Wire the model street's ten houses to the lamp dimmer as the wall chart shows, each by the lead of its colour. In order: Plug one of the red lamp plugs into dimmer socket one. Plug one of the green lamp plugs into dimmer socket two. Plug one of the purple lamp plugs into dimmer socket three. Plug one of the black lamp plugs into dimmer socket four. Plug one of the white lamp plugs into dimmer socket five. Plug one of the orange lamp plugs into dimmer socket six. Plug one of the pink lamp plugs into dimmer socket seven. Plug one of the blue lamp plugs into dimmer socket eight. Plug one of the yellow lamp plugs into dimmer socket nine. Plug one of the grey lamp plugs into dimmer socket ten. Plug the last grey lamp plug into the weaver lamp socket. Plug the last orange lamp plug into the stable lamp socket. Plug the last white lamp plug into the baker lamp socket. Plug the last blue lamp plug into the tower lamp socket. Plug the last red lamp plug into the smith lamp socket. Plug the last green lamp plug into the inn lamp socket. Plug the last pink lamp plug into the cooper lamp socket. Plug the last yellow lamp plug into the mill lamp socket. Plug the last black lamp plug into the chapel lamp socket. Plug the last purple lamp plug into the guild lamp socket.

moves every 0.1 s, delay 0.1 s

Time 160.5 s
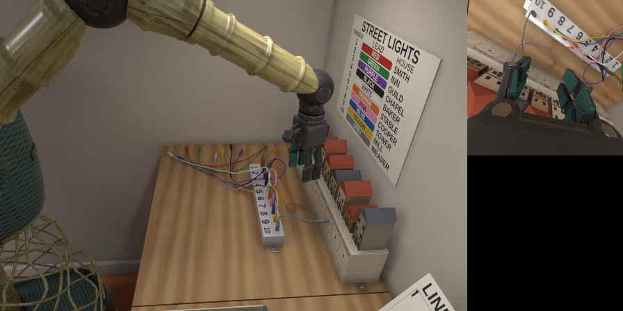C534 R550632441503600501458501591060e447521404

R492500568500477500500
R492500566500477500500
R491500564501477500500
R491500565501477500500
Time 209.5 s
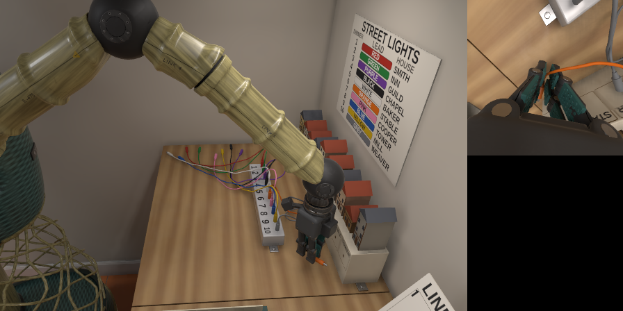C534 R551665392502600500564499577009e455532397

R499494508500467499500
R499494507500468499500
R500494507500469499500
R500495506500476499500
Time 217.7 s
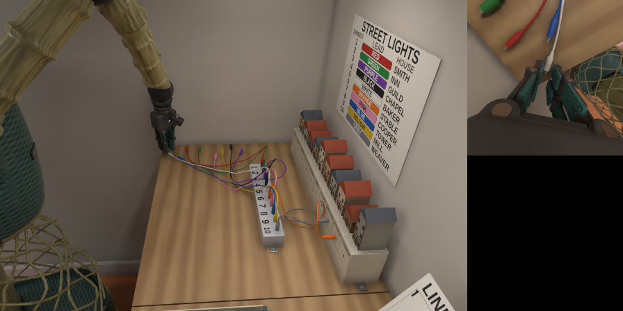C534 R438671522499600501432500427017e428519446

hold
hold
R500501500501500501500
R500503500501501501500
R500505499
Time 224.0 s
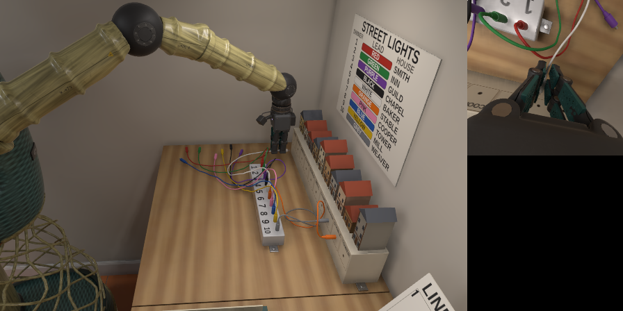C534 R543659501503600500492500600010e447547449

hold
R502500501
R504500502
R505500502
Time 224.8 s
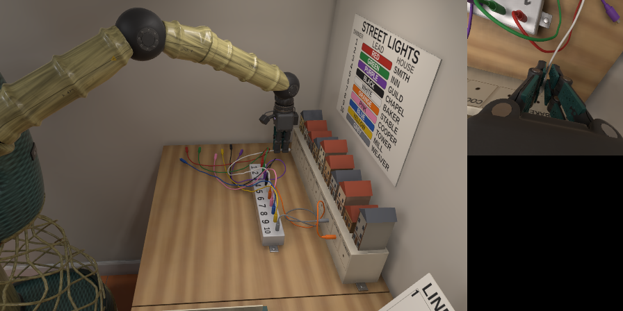C534 R546659503503600500492500600010e449551449

R506500502
R505500502
R505500502
R505500501
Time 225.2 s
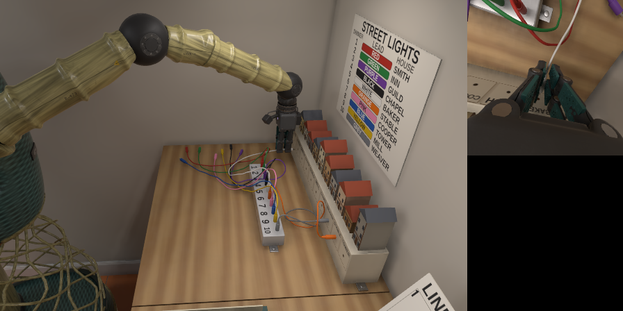C534 R548659504503600500492500600010e450554449

R505500501
R506499501
R506500501
R505500500
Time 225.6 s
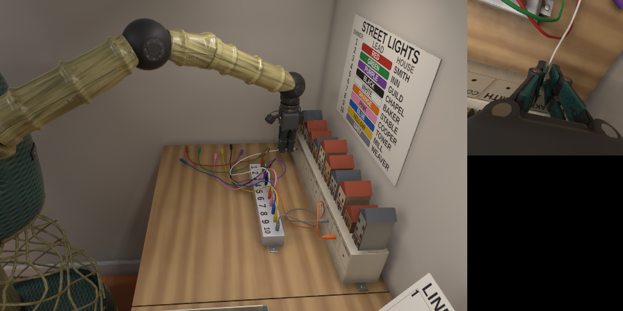C534 R551659504503600500492500600010e452557449

R506500500
R507500501
R508500501
hold
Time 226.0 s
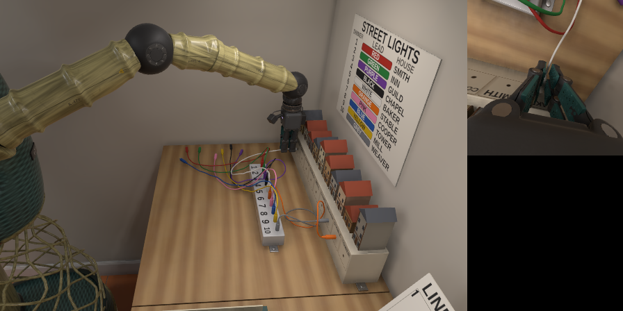C534 R552659504502600500492500600010e453559449

hold
hold
R501500500
R500499500500500499510
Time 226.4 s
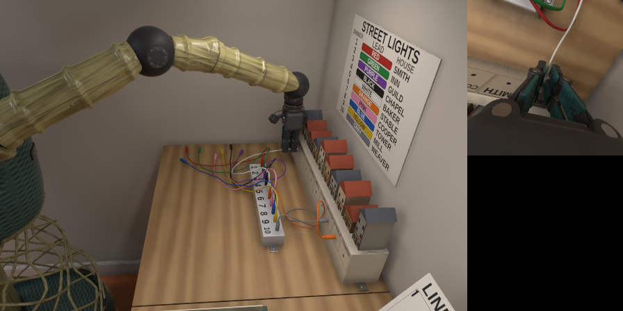C534 R553659504502600500492500600010e453559449

hold
R499499501
hold
R499499501
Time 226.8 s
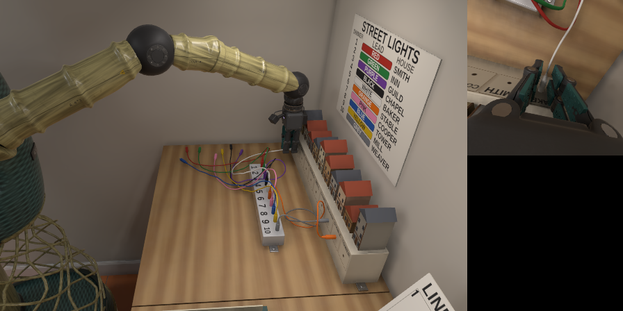C534 R553659504503600500492500600020e453559449

R498495500
R496487499
R492472500
R488460500500499500500
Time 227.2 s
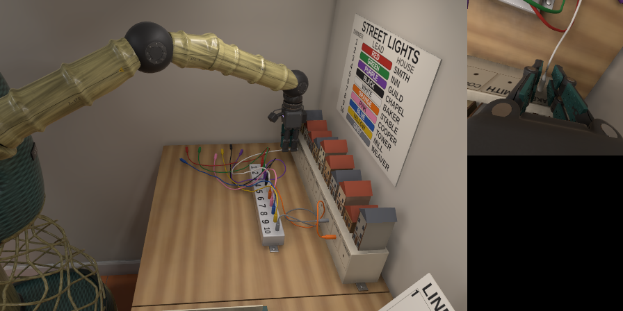C534 R552655504503600500492500600020e450554449

R482452499500493500500
R475452499500486500540
R465463499500478500500
R455478500499470501500
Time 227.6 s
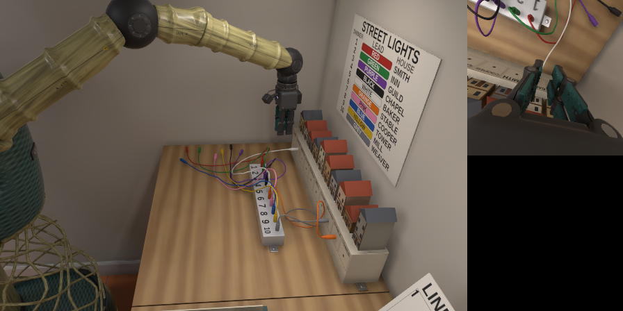C534 R543636504504600501477500597028e441534445

R450491500499466501500
R449497500500465500500e483465478
R448500499500465500500
R447500499500464501500
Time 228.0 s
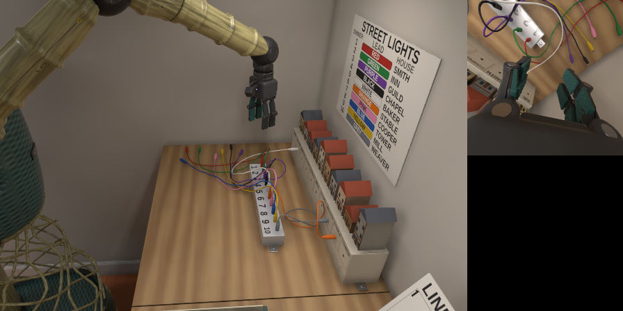C534 R521632504504600502433501574060e432518437

R447499500500464501500
R446499500500464501500
R447500499499464501500
R448500499499464501500
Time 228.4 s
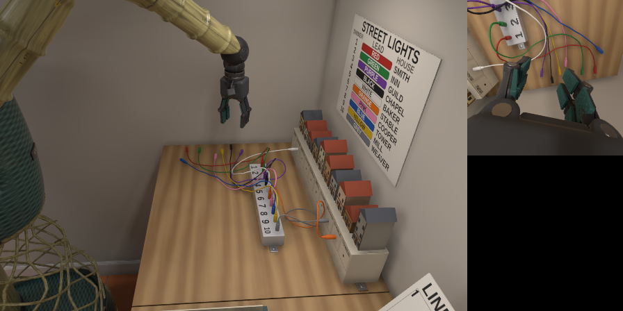C534 R498632504502600502404501529060e427508427

R449501499500465501500
R450504499500466501500
R454517499500467501500
R461532500500469501500
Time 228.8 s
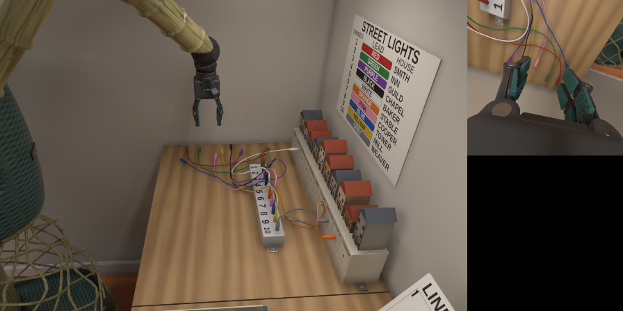C534 R476634503501600502403501477060e425504420

R469549500500473501500
R475560499500477501500
R481561500500481500500
R487554500500486500500
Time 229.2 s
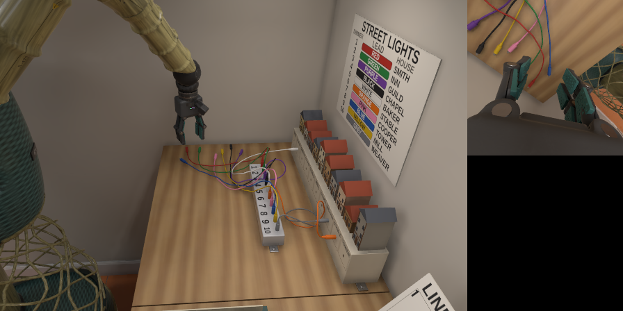C534 R463656503499600502419500441060e433513425

R492538500500492500500
R497522500
R499509500
hold
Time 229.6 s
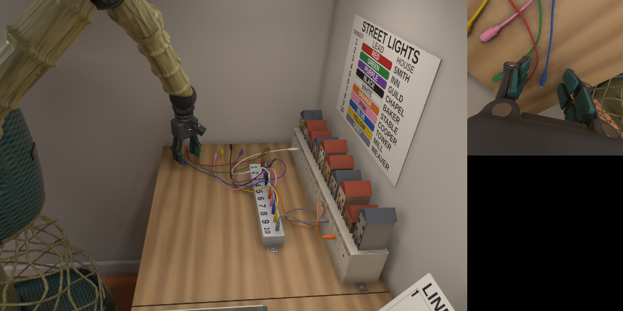C534 R460671503499600501426500433060e436519430

R500500500
hold
R499500501500500500460
R496500504500499500460
R491501508500497500460
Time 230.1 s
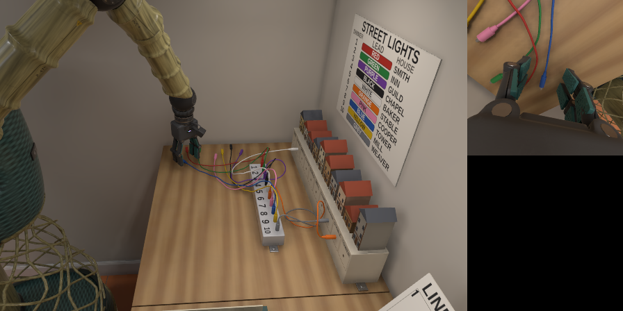C534 R460671504499600502426500433050e436519431

R486501513500496500500
R483502516500495500500
R485502514500496500500
R490502509500497501500
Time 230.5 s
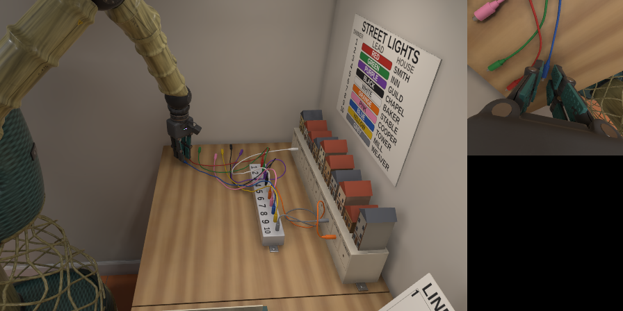C534 R454672509499600501430500429018e434520436

R495501505
R498500501501500500500
hold
hold
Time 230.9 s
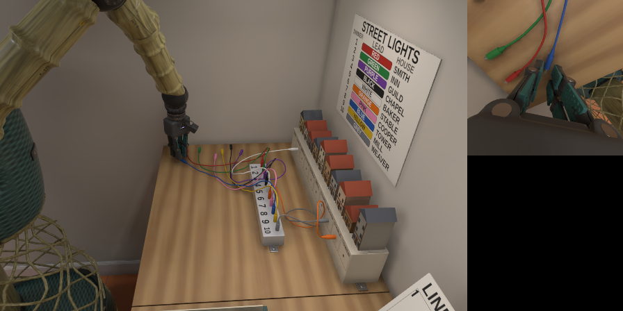C534 R452672511498600502431500428018e434520437

hold
R501501501
R500503501
R499504501
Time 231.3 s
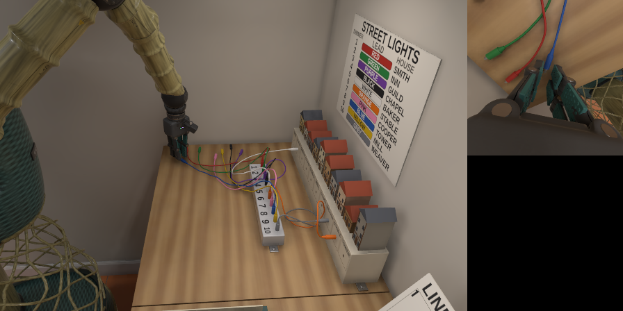C534 R452672511498600502431500428018e434521437

R500505500
R500505500
R500506500
R500506500
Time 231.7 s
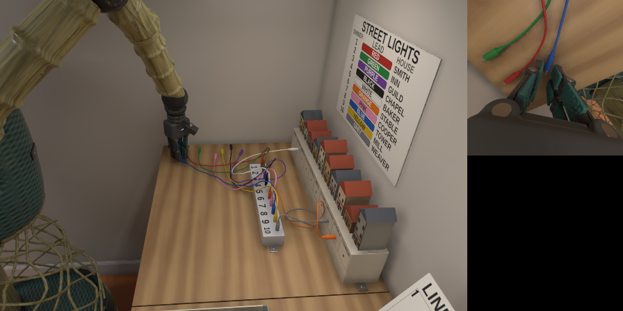C534 R452675511498600502431500428018e435522438

R500505500
R500505500
R500500500
hold
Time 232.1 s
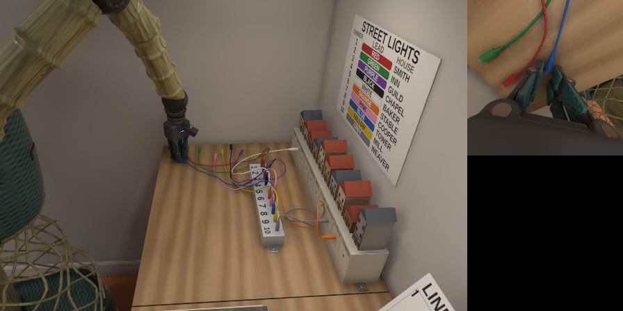C534 R452676511498600502431500428018e435522439

hold
hold
hold
hold
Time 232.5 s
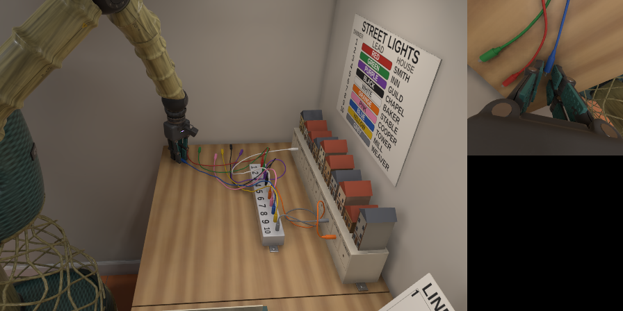C534 R452676511498600502431500428018e435522439

hold
R501499499
R505499495
R510500491
R513500488
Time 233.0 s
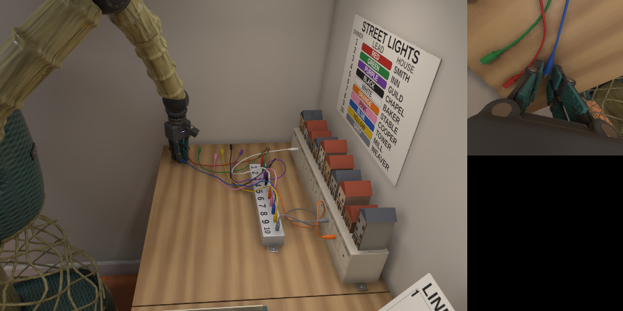C534 R454676509498600502431500428018e436522437

R513500488
R512500488
R512500489
R508500493
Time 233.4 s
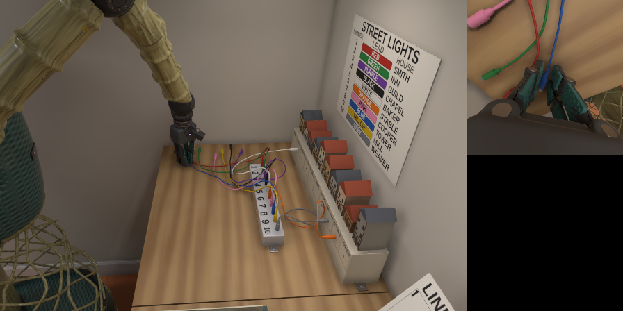C534 R460676504498600502431500427018e439523432

R502500498499500500482
hold
hold
hold
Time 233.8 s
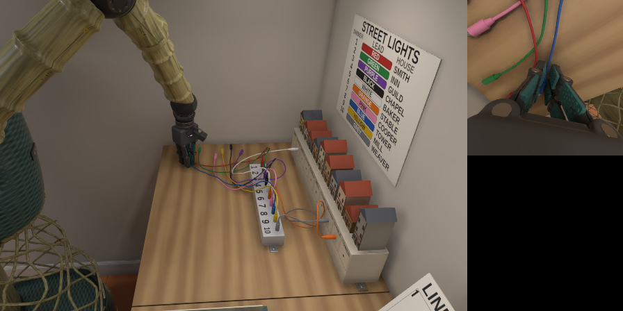C534 R460676504498600501431500427010e439523432

hold
R500500500
hold
hold
R500493500
